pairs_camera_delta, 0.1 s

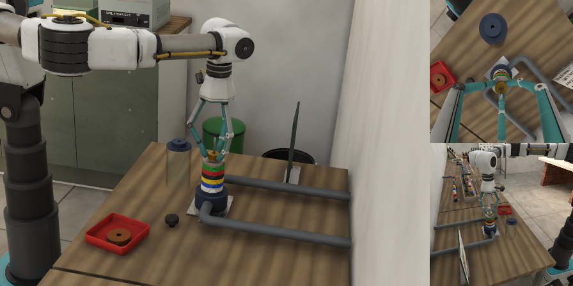R -2 25 1358, -6 91 42, 100 3 8, 27, tips 0 -20 199, 17 9 200, -17 11 200. Base. Camera 739, 5 -91 -41

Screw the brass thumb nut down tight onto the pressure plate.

position x=+0 y=+0 z=-1 rotation rx=-1.8 ry=+32.2 rz=+14.8 grip=-17 thumb thumb_x=+0 thumb_y=+14 thumb_z=-4 index index_x=-14 index_y=-8 index_z=-6 middle middle_x=+16 middle_y=-11 middle_z=-6 | base forward=+0 left=+0 turn_left=+0.0
